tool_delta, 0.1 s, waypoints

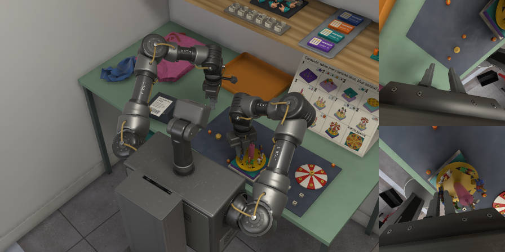R 139 1461 1276, 0 100 0, 95 0 32, 11. L 39 1407 1518, 0 100 0, -26 0 -97, 34. Base. Camera 1566, -3 71 70, 100 5 0

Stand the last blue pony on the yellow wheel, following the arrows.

R500500506500500499496 L500500500500500500500 B500500500
